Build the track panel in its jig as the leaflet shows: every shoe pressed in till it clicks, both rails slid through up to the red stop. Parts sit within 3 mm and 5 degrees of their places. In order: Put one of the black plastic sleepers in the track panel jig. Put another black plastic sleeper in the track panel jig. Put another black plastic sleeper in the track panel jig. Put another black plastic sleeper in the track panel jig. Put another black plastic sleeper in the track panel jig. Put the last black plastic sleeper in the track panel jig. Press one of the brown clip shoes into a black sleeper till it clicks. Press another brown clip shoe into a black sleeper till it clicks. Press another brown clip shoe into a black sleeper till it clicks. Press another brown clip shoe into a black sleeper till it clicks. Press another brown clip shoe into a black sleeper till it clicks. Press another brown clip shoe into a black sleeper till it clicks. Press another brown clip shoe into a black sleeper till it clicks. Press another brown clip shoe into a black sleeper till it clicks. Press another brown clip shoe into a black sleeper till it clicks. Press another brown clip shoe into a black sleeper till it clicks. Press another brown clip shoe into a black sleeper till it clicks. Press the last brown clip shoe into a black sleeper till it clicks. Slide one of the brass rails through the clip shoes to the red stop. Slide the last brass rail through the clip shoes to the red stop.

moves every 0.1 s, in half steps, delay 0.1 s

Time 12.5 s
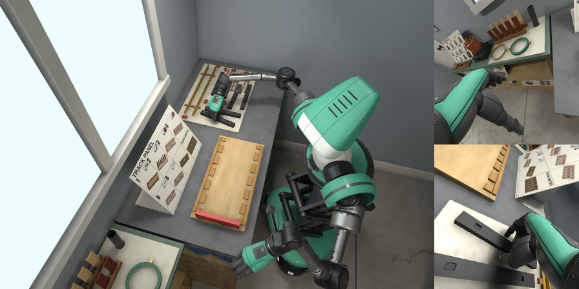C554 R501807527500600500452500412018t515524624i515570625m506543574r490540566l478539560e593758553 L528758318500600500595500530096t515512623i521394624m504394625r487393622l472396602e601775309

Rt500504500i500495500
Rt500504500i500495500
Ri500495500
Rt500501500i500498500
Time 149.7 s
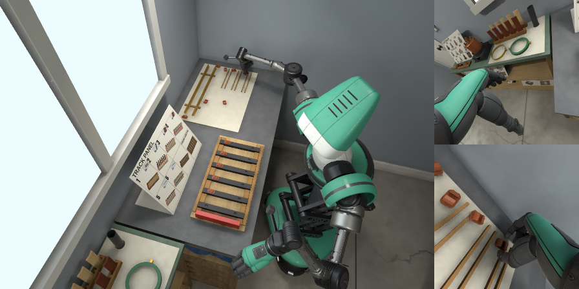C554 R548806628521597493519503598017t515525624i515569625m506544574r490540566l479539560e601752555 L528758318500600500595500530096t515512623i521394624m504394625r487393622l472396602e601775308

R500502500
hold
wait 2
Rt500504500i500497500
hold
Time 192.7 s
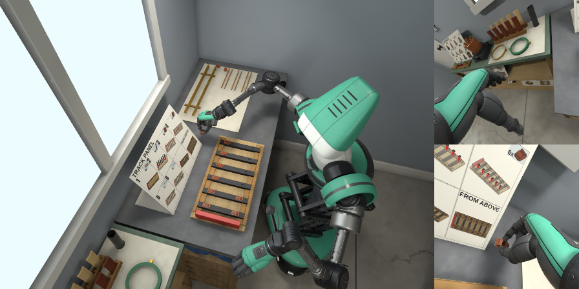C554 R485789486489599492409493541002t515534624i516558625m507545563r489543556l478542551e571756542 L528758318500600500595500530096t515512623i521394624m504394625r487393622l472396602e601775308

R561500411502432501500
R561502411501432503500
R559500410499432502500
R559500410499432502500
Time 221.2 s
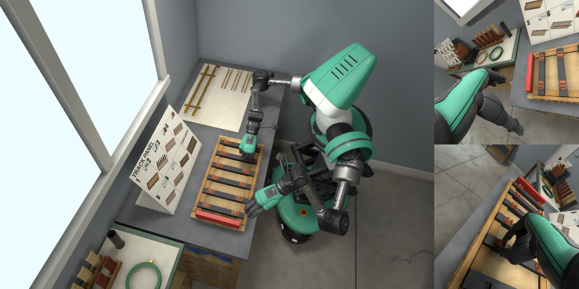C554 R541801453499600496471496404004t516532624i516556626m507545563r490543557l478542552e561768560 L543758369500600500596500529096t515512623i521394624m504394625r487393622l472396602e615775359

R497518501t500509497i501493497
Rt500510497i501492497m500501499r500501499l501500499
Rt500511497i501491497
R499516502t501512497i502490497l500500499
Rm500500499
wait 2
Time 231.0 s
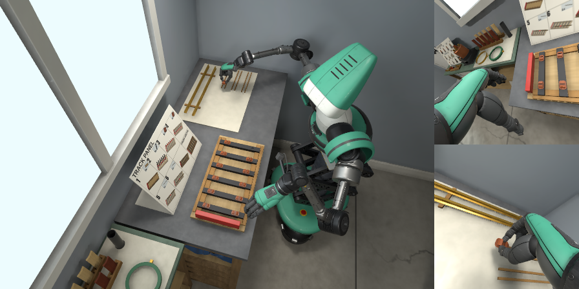C554 R513789581489599494412493547002t516534624i516558625m506545564r490543556l478541551e619750606 L543758369500600500596500529096t515512623i521394624m504394625r487393622l472396602e615775359

R533500356501428503500
R536502355499428502500
R537500356499430502500
R540500356499430502500
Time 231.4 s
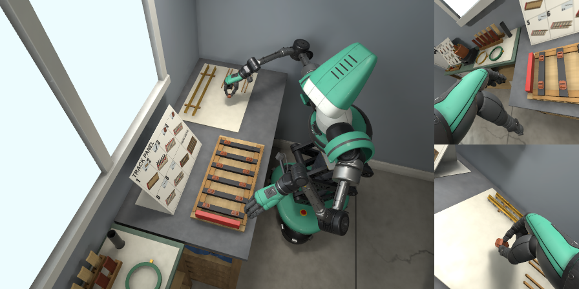C554 R520789553492599490400492500002t516535624i516558625m506545563r490543556l478541551e619750606 L543758369500600500596500529096t515512623i521394624m504394625r487393622l472396602e615775359

R543500355499430502500
R545500356499430502500
R546500357498432503500
R546500357498432503500e420520472
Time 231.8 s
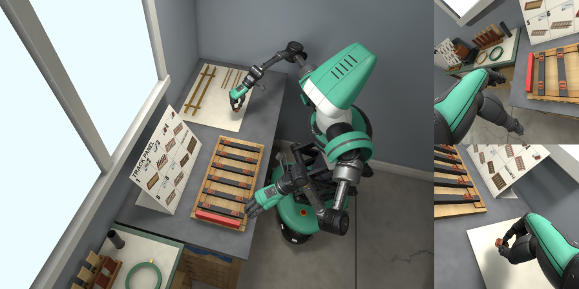C554 R528789524496599487411490455002t516535624i516558625m506545563r490543556l478541551e611753604 L542758369500600500596500529096t515512623i521394624m504394625r487393622l472396602e615775359

R549500357498432503500e411520464
R549500357499434502500
R551502358499434502500
R547502363496436502500
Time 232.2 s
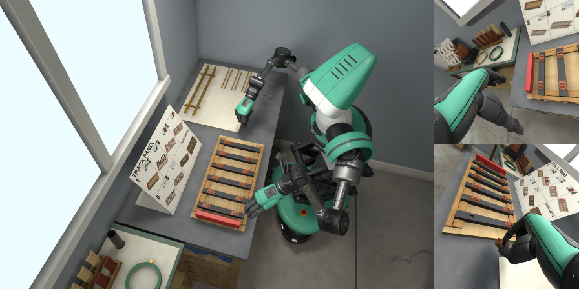C554 R538790496500599486441489420002t516535624i516558625m506545563r490543556l478541551e593757598 L543758369500600500596500529096t515512623i521394624m504394625r487393622l472396602e615775359

R542516381496448502500
R533532406497464501500e440522439
R522538440498480499500
R510532468
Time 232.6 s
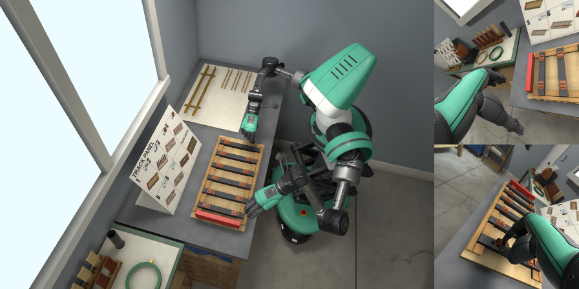C554 R546794473504599486470488405002t516535624i516558625m506545563r490543556l478541551e576763584 L542758369500600500596500529096t515512623i521394624m504394625r487393622l472396602e615775359

R502522489
R501508498t500506499i501493498
Rt500503500i501496499m500500501
R503498499499500502500t500504499m500500502r500500502l501500501
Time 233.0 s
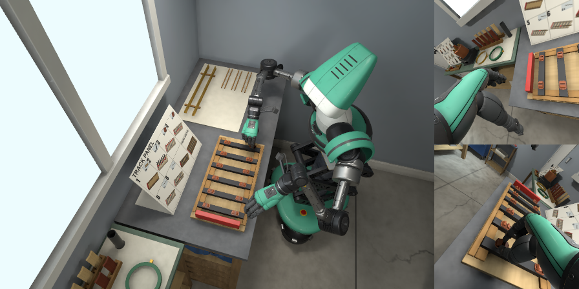C554 R546797471505599485472487405003t516534624i516558625m506545563r490543556l478541551e574765581 L542758369500600500596500529096t515512623i521394624m504394625r487393622l472396602e615775359

Rm500499503r500499502l501499502
R500500500r500499502
R500506500
R498514499
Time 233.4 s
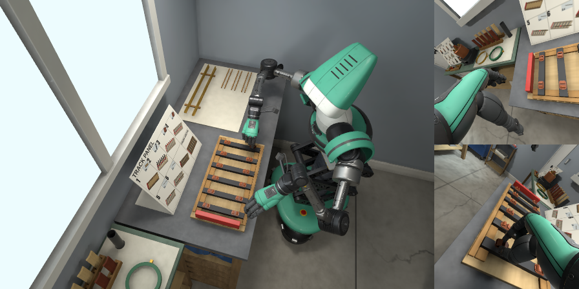C554 R547797471504599485472486405003t516534624i516559626m506544566r490542558l478540553e574765581 L542758369500600500596500529096t515512623i521394624m504394625r487393622l472396602e615775359

R500516500
R500514500501502503500
R503508502
R507504505
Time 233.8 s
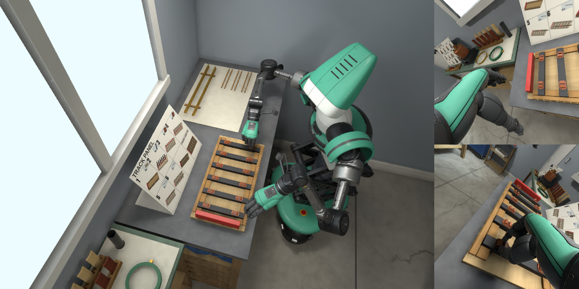C554 R546800471503599485471486405003t516534624i516559626m506544566r490542559l478540553e574766581 L542758369500600500596500529096t515512623i521394624m504394625r487393622l472396602e615775359

R505504503505500493500t501505499i500495498m500500501r500500501
R498506499511500483500t502506499i501493498
R493506495512500482500i501493498m500501499r500500499
R495506494511500488500t502506498r500501499l500501499
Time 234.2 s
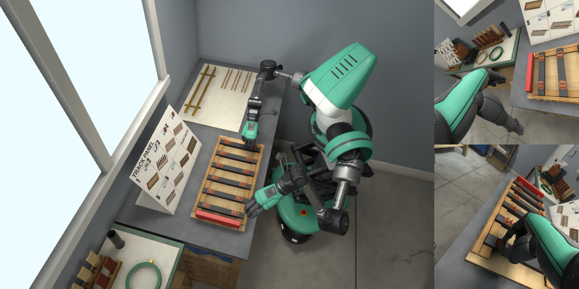C554 R547801471510599489470493405002t516534624i516559626m507544567r490542559l478540553e573766580 L542758369500600500596500529096t515512623i521394624m504394625r487393622l472396602e615775359

R497510498t501507498i501493498r500501498
R498514499t501508497i501492497m500500498l500501499
R500516500t501510497i501492497r500501498
R500516500t501511497i501491497l500500499
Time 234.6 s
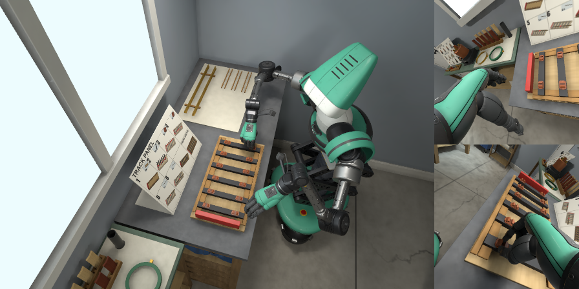C554 R546802471513599492470496405003t517533624i516558625m507545564r490543557l478541552e571766577 L543758369500600500596500529096t515512623i521394624m504394625r487393622l472396602e615775359

R500516500
hold
Rm500501499
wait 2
Le510490492
Le532470478
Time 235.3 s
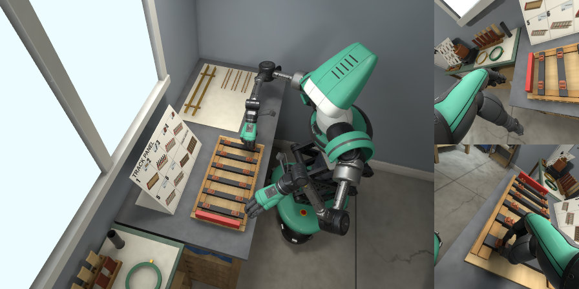C554 R546802471513599492470496405003t517533624i516557625m507546563r490543556l478541551e571766577 L543758369500600500596500529096t515512623i521394624m504394625r487393622l472396602e615775359

L498498499e550452469
Le554446471
Le553442476
Le547448481
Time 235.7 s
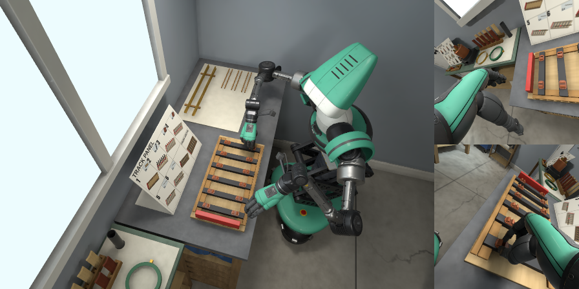C554 R546802471513599492470496405003t517533624i516557625m507546563r490543556l478541551e571766577 L543757369500600500596500529096t515512623i521394624m504394625r487393622l472396602e623767354

Le541454487
Le536460490
Rt500511497i502490497 Le532464493
Le522472496
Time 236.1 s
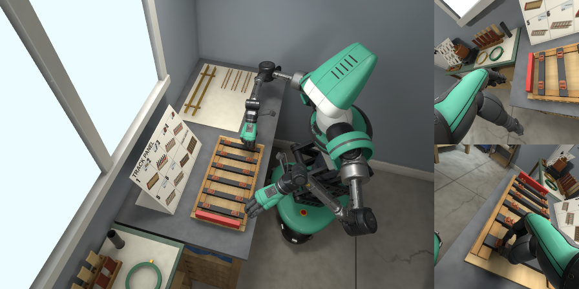C554 R546802471513599492470496405003t517533624i516557625m507546563r490543556l478541551e571766577 L543758369500600500596500529096t515512623i521394624m504394625r487393622l472396602e631757351

hold
hold
hold
hold
hold
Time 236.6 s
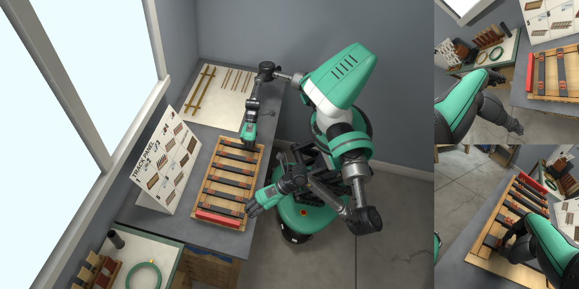C554 R546802471512599492470496405003t517533624i517557625m507546563r490543556l478541551e571766577 L543758369500600501596500529096t515512623i521394624m504394625r487393622l472396602e634754351

Li499500500m500508500r500502501
Li497500500m500530494r500525500l501510505
Li495500500m501553474r501555484l504540505
Li495500500m502551453r502559458l507562483
Lm502529458r502537446l506551456
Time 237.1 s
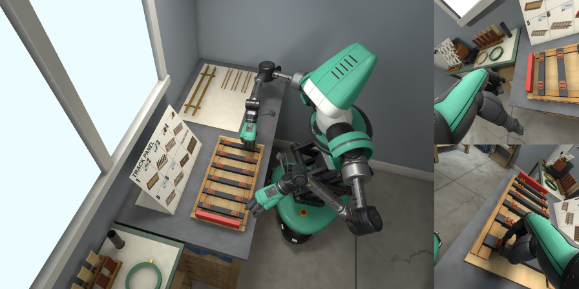C554 R546802471512599492470496405003t517533624i517557625m507546563r490543556l478541551e571766577 L543758369500600501596500529080t515512623i517395624m505439609r488437614l474424610e634754351

Lm501509476r501512463l503523457
Lm500501492r501501485l500502474
Lr501500496l500500494
Lm500500499l501500498
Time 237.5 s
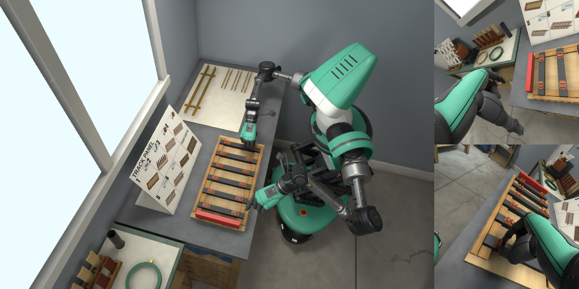C554 R546802471512599492470496405003t517533624i517557625m507546563r490543556l478541551e571766577 L543758369500600501596500529072t515512623i515395624m506456575r490460567l478461562e634754351

Lr500500499l501500498
R500512500t499506498i500495498 L492504509t500495502i500511502
R499508502t500499500i500499500 L478510526502502501500t500489502i500517502
R499504502i500501500 L462520549503502502500t500489501i500516501
R499500502t500498500i500502500 L446528569505502503500t500488500i500511500
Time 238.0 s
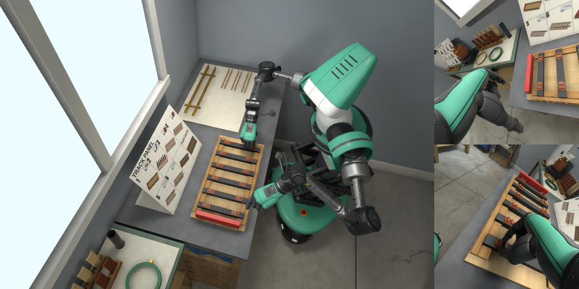C554 R546802471513599492470496405004t517533624i516557625m507546563r490543556l478541551e571766577 L541758371500600501596500529061t515507624i515405626m506456574r490460566l479461560e632755351

R499500502t500498500i500503500 L434534590507502505500t500490500i500511500
R499498502t500497500i500503500 L425536604505504506500t500489500i500511500e416524527
R499492502t499491500i499511500m500498503r500498503l500500501 L420540610507504507500t500489500i500511500e413522535
R499482502m500499503r500499503l501498505 L419540612507504507500t500490500i500505500e412524544
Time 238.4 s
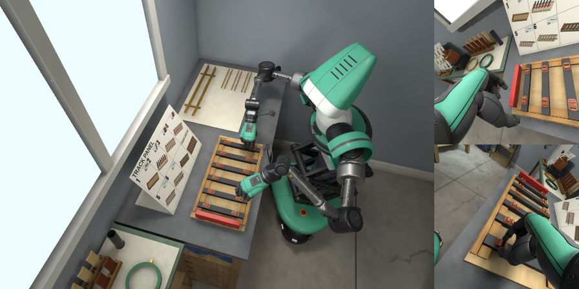C554 R546802471513599493470497405008t517530624i517560625m507546563r490543556l478541551e571766577 L529765388497600505596501527039t515493625i515421626m506456574r490460566l479461560e617759355

R495470504t499496500i499507500m500500505r500498507l501499504 L419542612508504506500t500490500i500506500e414526552
R491458506m500500506 L419542612508504506500t500491500i500505500e417524557
R474454516502506501500m500500506r500500503l501499503 L419544612507502507500t500498499i500507499e421522562
R448456530501516503500t499500500m500499505r500500502 L417544611507502507500t501485496i502519495m500500498r500500498l500500498e427522569
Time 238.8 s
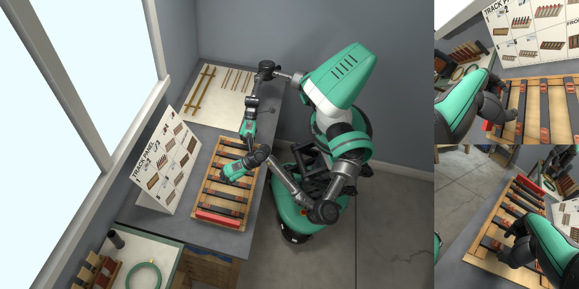C554 R545796472513599493470497405019t516524624i515570625m507544568r490541563l478540555e571764577 L512773411494599510597503525023t515481625i515428626m506456574r490460566l479461560e600764365

R419466549501526506500m500499503r500500502l501499503 L417542611507504507500t500497500i499500500m500500501r499500500l500499500e429518575
R398482561502536508500m500500502l500500502 L419540612507504507500t500492499i500505499m500500499r500500499l500500499e436514580
R388496569503540509500r500499501 L424540605507502507500t499504502i499490502m500500501r500500501l500500501
R383498568504542512500 L433534592507502507500
